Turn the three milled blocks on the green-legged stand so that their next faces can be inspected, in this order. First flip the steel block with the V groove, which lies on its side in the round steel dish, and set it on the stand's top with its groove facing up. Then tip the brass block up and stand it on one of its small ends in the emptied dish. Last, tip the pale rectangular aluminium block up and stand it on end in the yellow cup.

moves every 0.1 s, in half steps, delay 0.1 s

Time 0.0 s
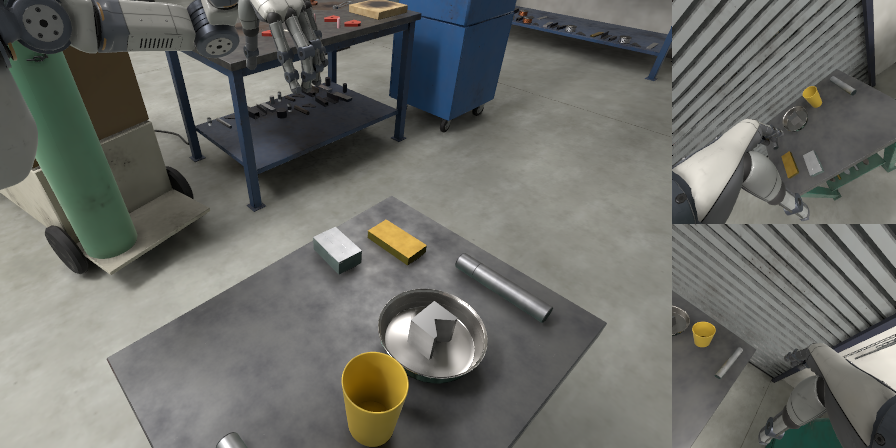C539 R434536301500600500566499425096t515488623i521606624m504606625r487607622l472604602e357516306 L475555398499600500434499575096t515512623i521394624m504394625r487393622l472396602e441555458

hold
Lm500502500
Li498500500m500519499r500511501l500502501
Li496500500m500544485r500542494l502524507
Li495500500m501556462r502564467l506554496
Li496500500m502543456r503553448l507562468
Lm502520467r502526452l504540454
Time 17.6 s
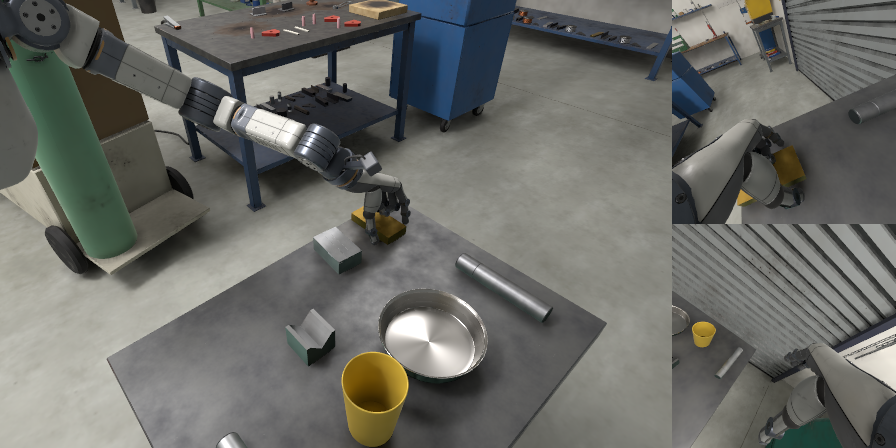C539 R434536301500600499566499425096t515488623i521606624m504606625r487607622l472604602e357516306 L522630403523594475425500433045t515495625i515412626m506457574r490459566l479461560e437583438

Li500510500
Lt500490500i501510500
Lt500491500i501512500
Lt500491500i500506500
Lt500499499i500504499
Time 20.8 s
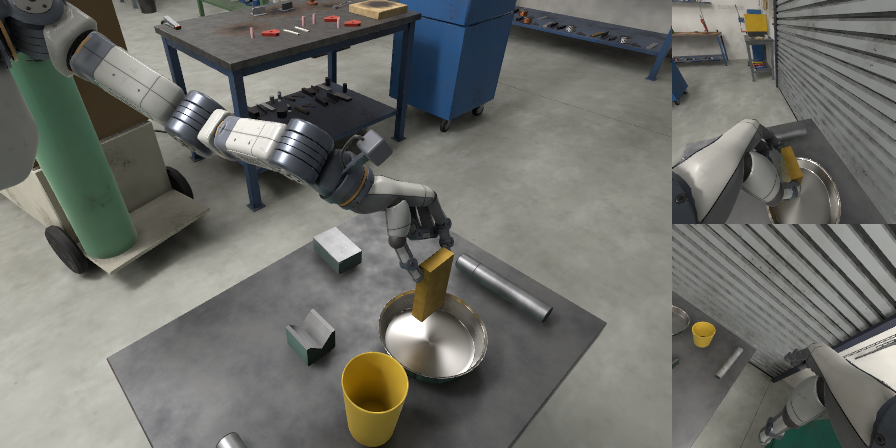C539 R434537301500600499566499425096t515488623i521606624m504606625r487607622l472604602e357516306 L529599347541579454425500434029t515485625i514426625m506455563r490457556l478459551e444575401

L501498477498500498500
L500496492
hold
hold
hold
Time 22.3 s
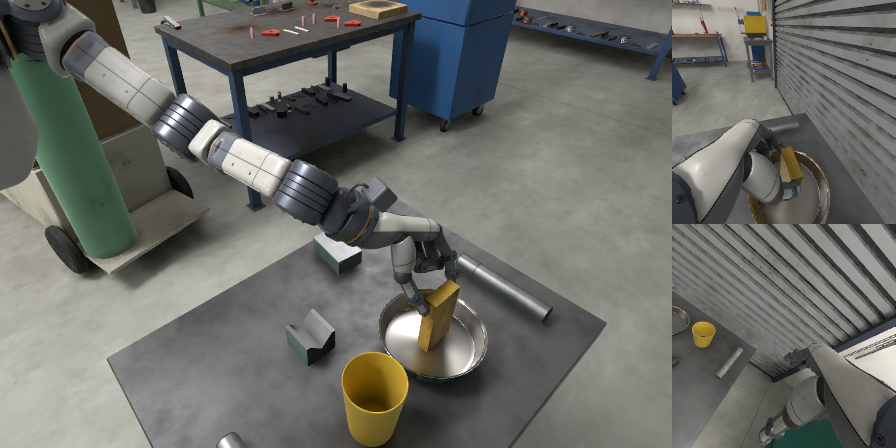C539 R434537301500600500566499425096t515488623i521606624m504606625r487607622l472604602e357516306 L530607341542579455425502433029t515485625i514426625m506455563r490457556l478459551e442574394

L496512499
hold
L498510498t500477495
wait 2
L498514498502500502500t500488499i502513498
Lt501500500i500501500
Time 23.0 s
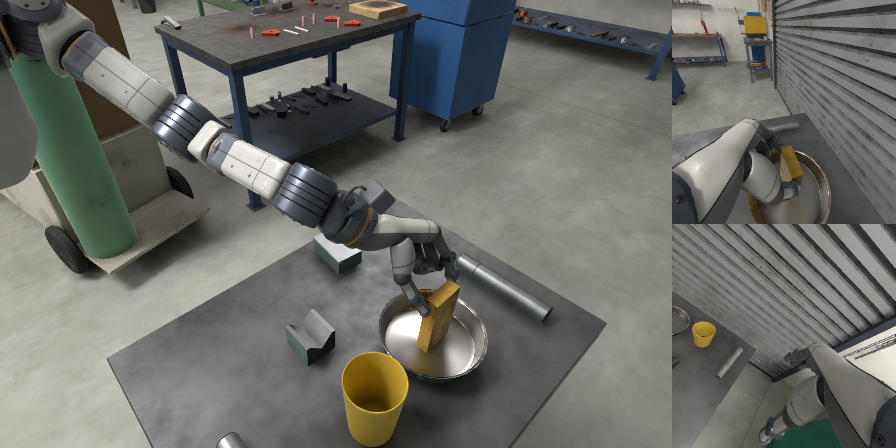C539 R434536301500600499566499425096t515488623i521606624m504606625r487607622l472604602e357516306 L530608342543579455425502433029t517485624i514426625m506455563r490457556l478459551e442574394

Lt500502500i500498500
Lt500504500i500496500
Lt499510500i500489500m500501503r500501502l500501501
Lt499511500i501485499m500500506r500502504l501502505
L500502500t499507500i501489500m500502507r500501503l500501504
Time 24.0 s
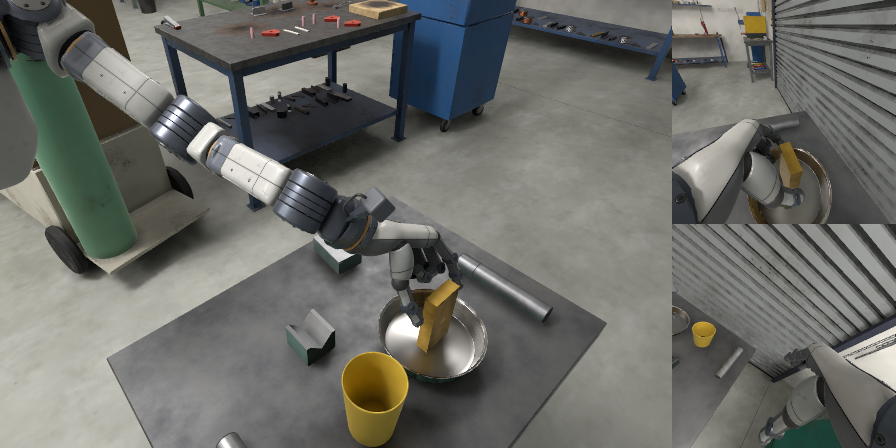C539 R434536301500600499566499425096t515488623i521606624m504606625r487607622l472604602e357516306 L530609341542579456425502433047t515496625i515411625m506456574r490460565l478461556e442574394

Ll500500502
L500494500r500500501l500500502
L500486500
L499468504e509494512
L494446510500500502500l501500501e512492520
L481442525503502503500
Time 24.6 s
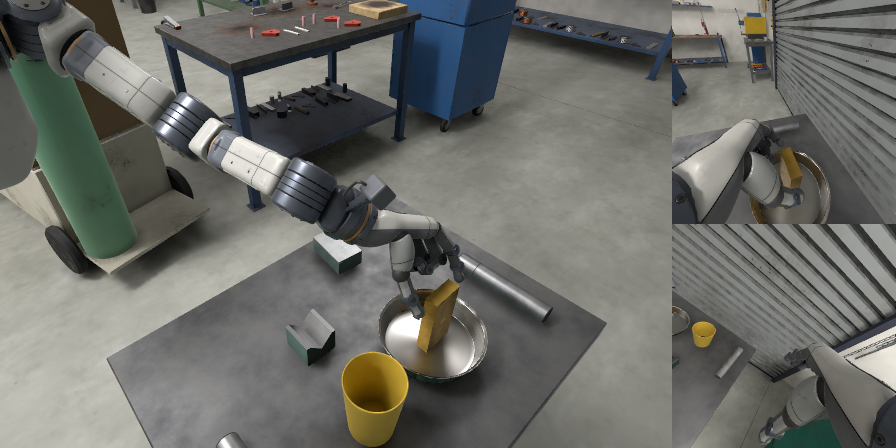C539 R434536301500600500566499425096t515488623i521606624m504606625r487607622l472604602e357516306 L529602342542579456425502433047t515496625i515411625m506456574r490460566l478461559e443573396

L464458551506504507500
L452486570510506510500
L445508577513506514500
L445526577513506514500
L445536577515506513500e488520585
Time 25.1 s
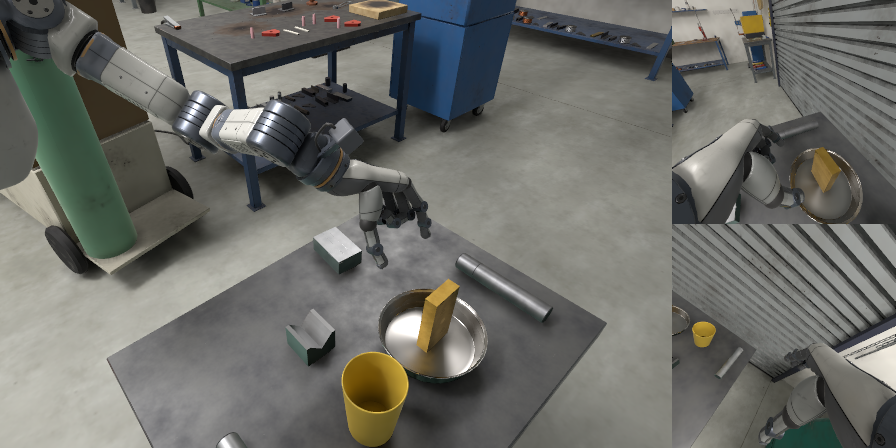C539 R434536301500600500566499425096t515488623i521606624m504606625r487607622l472604602e357516306 L518598358534586461423501437047t515496625i515411625m506456574r490460566l479461560e443579411

L449542577515506513500
L452548572513506514500
L456554563513506512500
L462554553510504510500
L474544538506502507500
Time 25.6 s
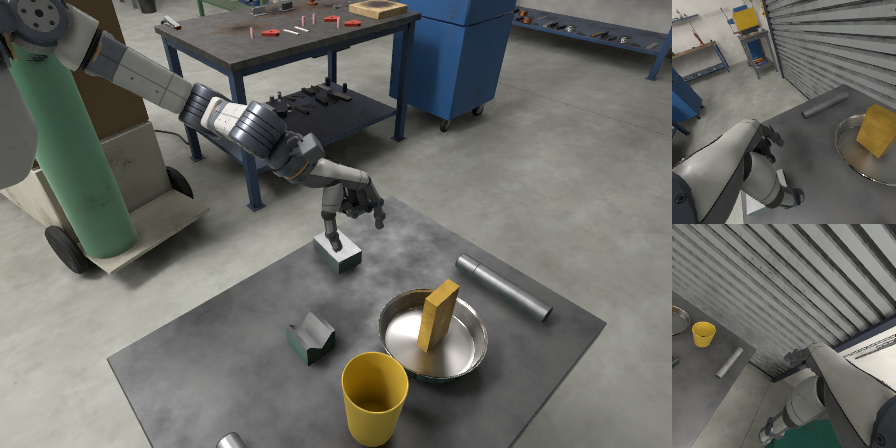C539 R434536301500600500566499425096t515488623i521606624m504606625r487607622l472604602e357516306 L504611378522593470419501441047t515496625i515411625m506456574r490460566l479461560e438584432

L483532526503502503500
L490518512
hold
L500502500
hold
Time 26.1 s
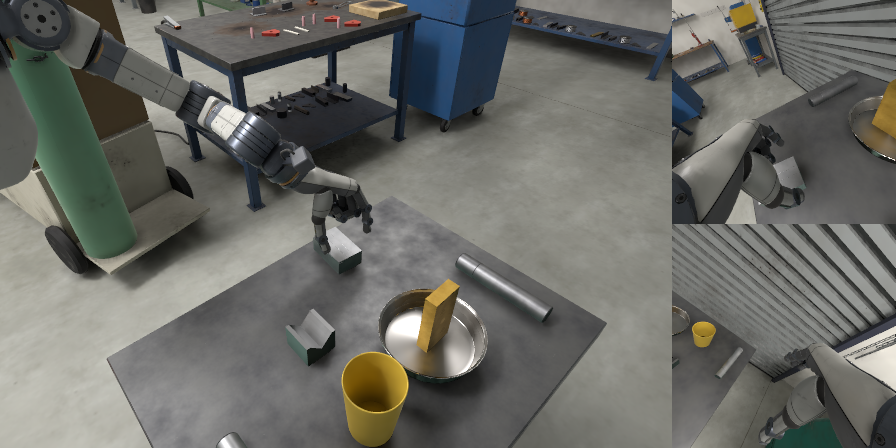C539 R434536301500600500566499425096t515488623i521606624m504606625r487607622l472604602e357516306 L501617382520594472418500442047t515496625i515411625m506456574r490460566l479461560e435585439

hold
L500512500
L500528500502498500500
L498542500
L498548500
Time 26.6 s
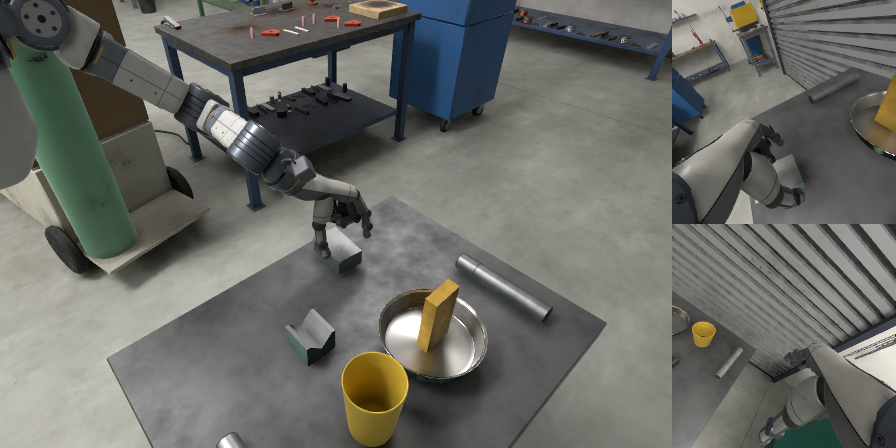C539 R434536301500600499566499425096t515488623i521606624m504606625r487607622l472604602e357516306 L501621382520594473419500441047t515496625i515411625m506456574r490460566l479461560e434586438

L500538500
L500526500e498502500
hold
hold
L500500500
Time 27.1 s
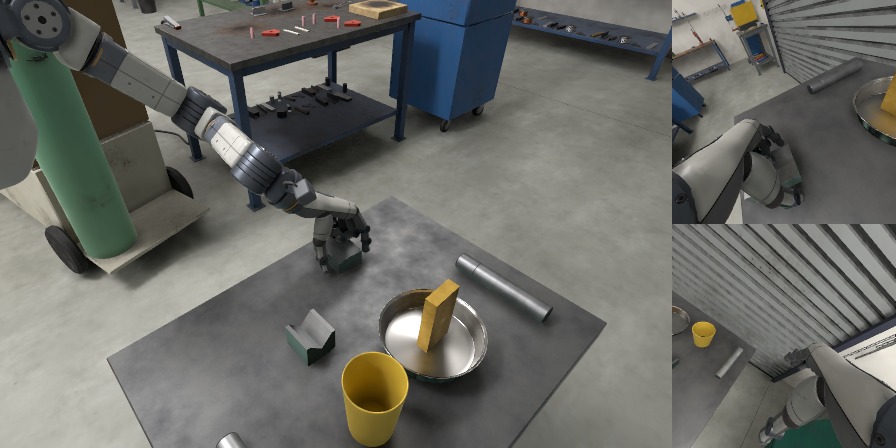C539 R434536301500600500566499425096t515488623i521606624m504606625r487607622l472604602e357516306 L500629383520594473419500441047t515496625i515411625m506456574r490460566l479461560e432588438

hold
Lt500495500i500506500
Lt500489500i500512500
hold
Lt500490500i500512500
Lt500491500i500507500
Lt499502500i500501500
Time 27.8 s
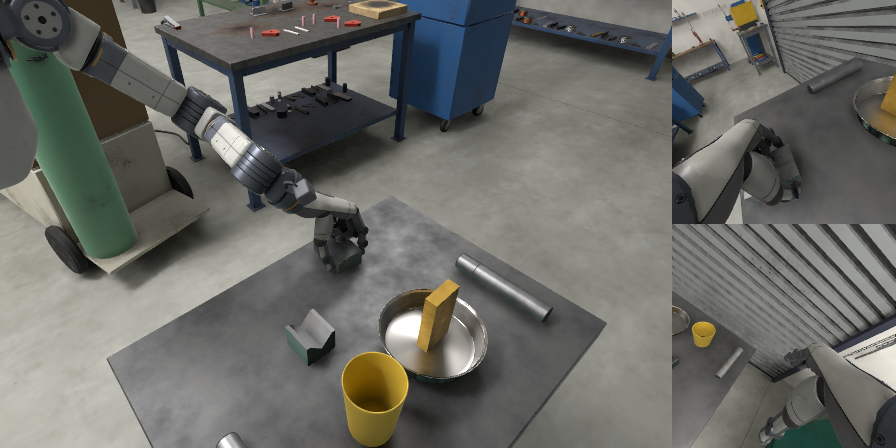C539 R434536301500600500566499425096t515488623i521606624m504606625r487607622l472604602e357516306 L500629383520594473419500441031t515486625i515423626m506456574r490460566l479461560e432588438

Lt500497499i501506499m500500499r500500499l500500499
Lt500492499i501512498m500500497r500500497l500500497
L500498500t501487498i501514497
L498492500m500500497r500500497
L497482503t502484497i502515497m500500497r500500497l501499498
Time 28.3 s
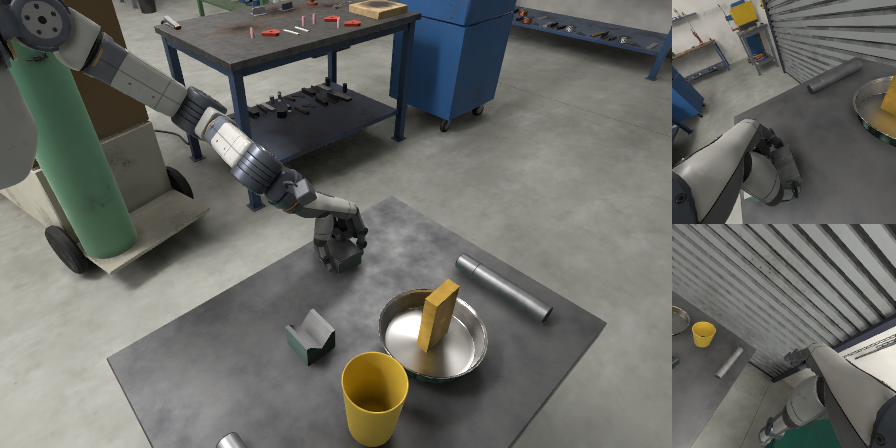C539 R434536301500600500566499425096t515488623i521606624m504606625r487607622l472604602e357516306 L500629383520594473419500441029t515486624i515426625m506456571r490460564l479461557e432588438

L495466507m500500497l501499498
L494452510t501484498m500500497r500500497l501499498
L492442510t501485498m500500497r500500497l500500498
L491436506
L492430500498506500500m500500497r500499497l500500498
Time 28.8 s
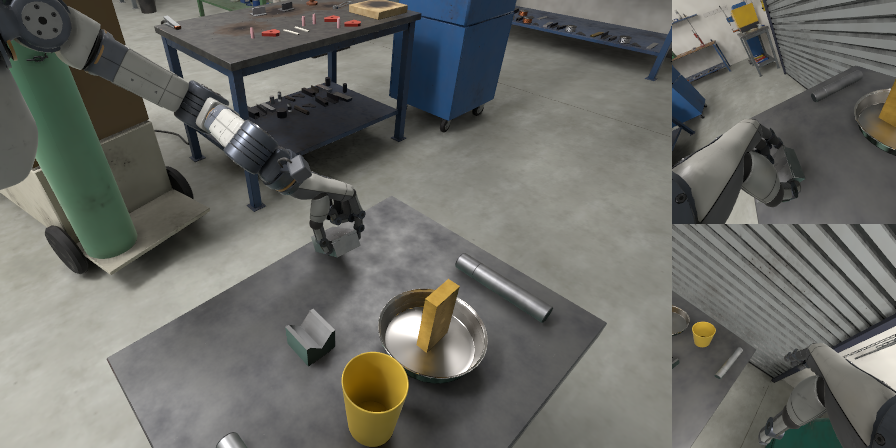C539 R434536301500600500566499425096t515488623i521606624m504606625r487607622l472604602e357516306 L499617385520594473419501441029t515485624i515426625m506456567r490460560l479460554e434584441

L496422489496514499500e519472510
L500418473495520497500m500500497r500499498l500499498e523472501
L503422456493524497500e525476484
L507432439491526496500m500499498r500499499e526484470
L511446430491528496500e524488462
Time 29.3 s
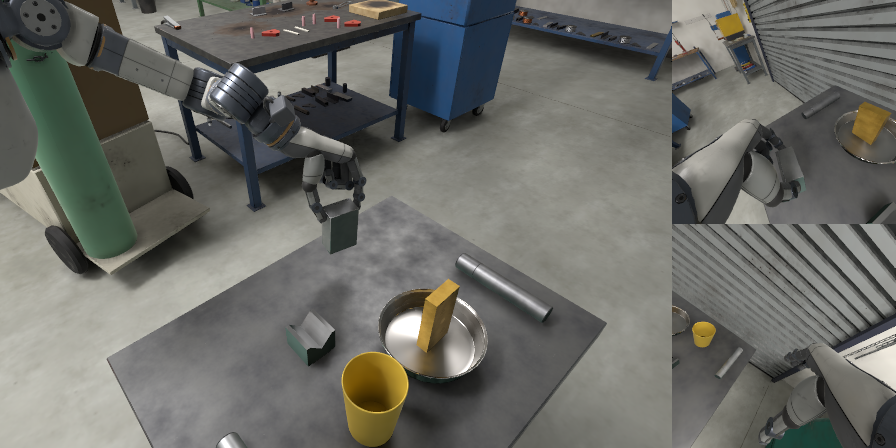C539 R434536301500600499566499425096t515488623i521606624m504606625r487607622l472604602e357516306 L498599379518593466412500453029t515485624i515425625m506456563r490459557l478459552e439579441

L514456421491530498500
L515466419491530498500t502484498r499499499l500499499
L515478417491532496500
L514484415489532496500
L514488415489530498500
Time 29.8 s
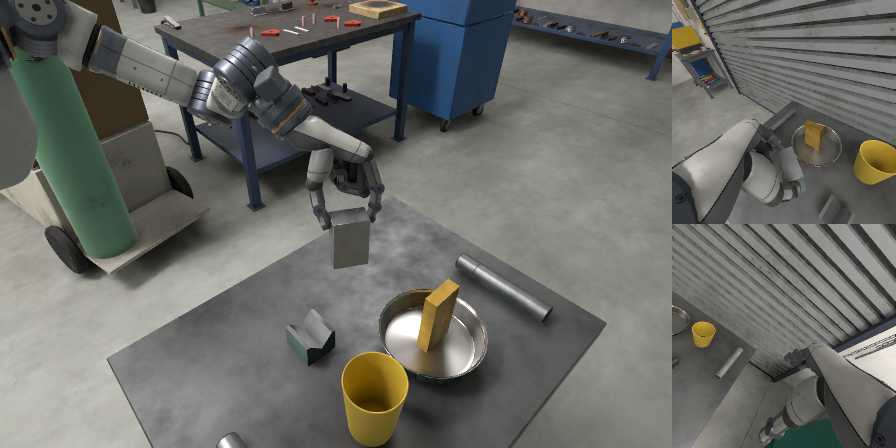C539 R434536301500600499566499425096t515488623i521606624m504606625r487607622l472604602e357516306 L502588355508589455401500483030t515485624i515425625m506455562r490458556l478458551e445577425

L516490413490530500500
L515494411490530500500
L515498411490528500500
L515502411492526500500
L516502413492524500500
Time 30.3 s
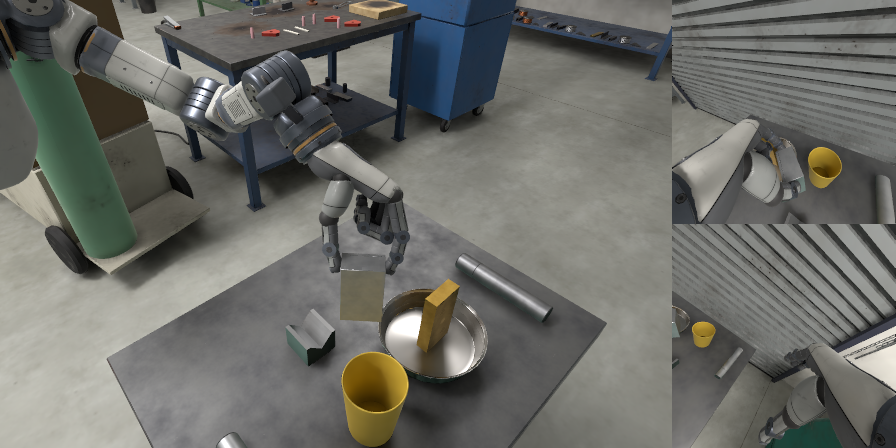C539 R434536301500600499566499425096t515488623i521606624m504606625r487607622l472604602e357516306 L505586333495585447400499508030t515485624i515425625m506455562r490458556l478458551e447574411

L513504426492518500500
L509506439494512499500
L506506460498506500500
L503502477498502500500
L502500489t503485498r500499500
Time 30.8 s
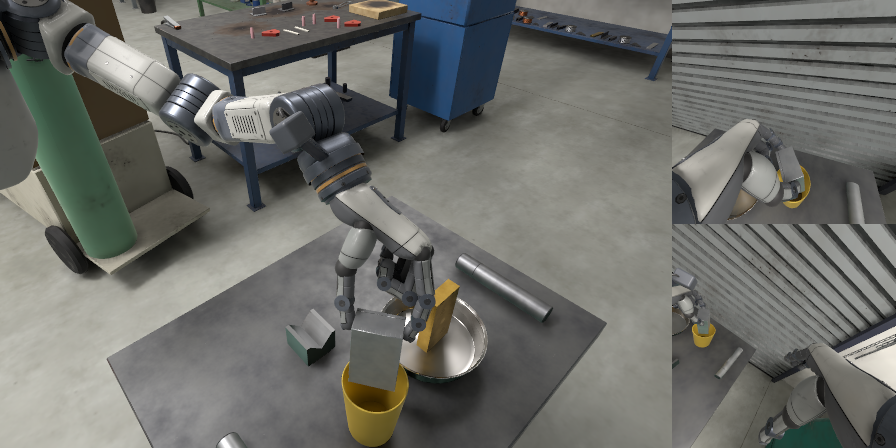C539 R434536301500600499566499425096t515488623i521606624m504606625r487607622l472604602e357516306 L508587314486582445403500524030t515485624i515425625m506455562r490458556l478458551e446566395

hold
hold
hold
L498502500508500498500
L498504498515500495500
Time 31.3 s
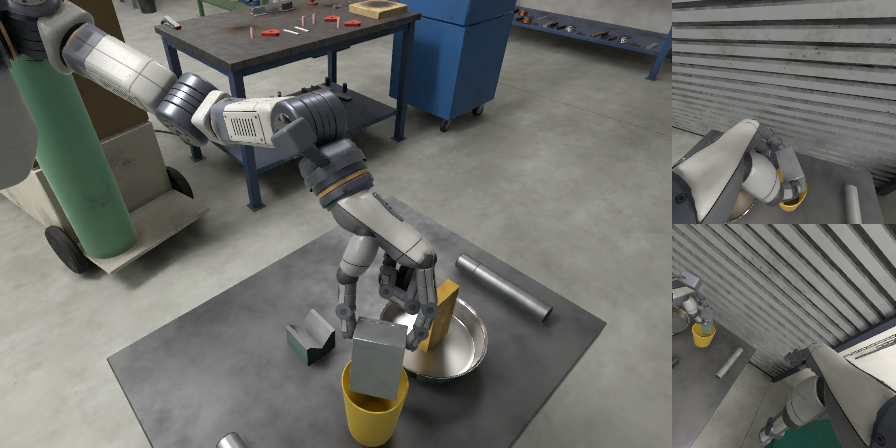C539 R434536301500600500566499425096t515488623i521606624m504606625r487607622l472604602e357516306 L508587312486582444403500524030t516485624i515426625m506455562r490457556l478458550e446566394

L497506495521500493500
L497512497523500495500
L498524498516500497500
L498534500
L498538500
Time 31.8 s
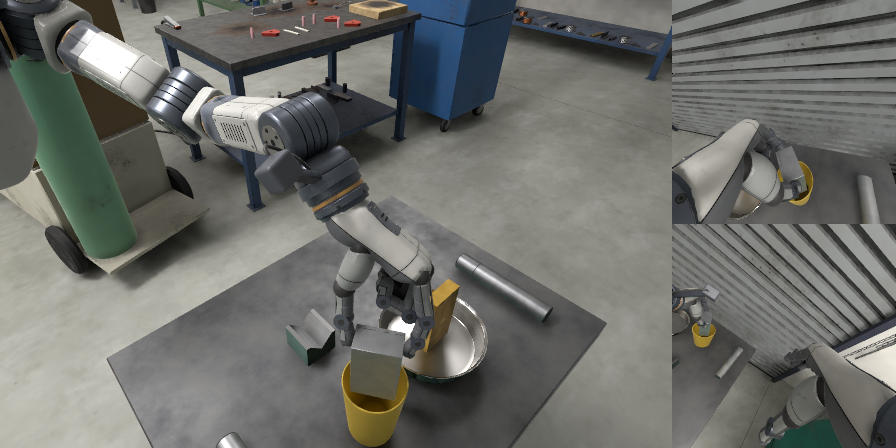C539 R434536301500600500566499425096t515488623i521606624m504606625r487607622l472604602e357516306 L507593312490591459403500524030t516485624i515426625m506455562r490457556l478458550e445564389

L500536500
L500530500
L500522500
L500514500
L500508502
